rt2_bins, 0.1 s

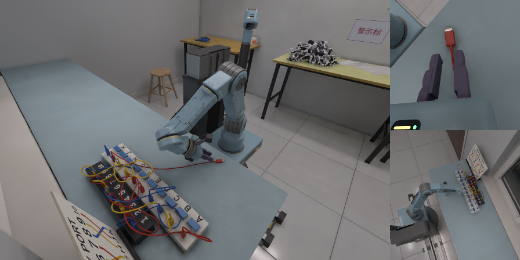R 180 -378 39, 49 63 -60, 79 -62 0, 19. Base. Camera 478 -782 555, -55 58 -60, 72 70 2

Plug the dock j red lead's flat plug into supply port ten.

0 131 132 125 128 128 128 188 128 128 128
